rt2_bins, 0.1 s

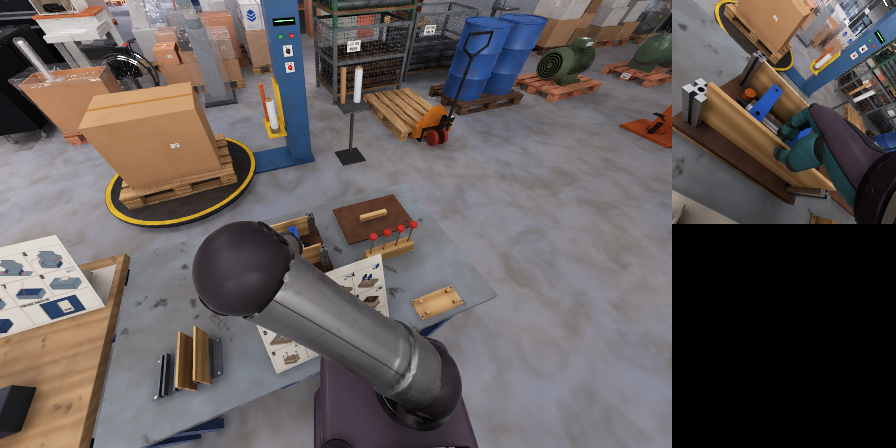R 464 310 992, 5 -3 -100, 91 41 4, 1, tips 16 35 124, 24 53 125, 8 50 125, -10 43 56, -22 42 51. Base. Camera 18 152 1700, 63 -4 -77, -6 -100 0

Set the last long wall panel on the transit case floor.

0 128 128 123 128 128 128 255 128 128 128 128 128 128 129 129 129 128 128 128 128 128 128 128 128 128
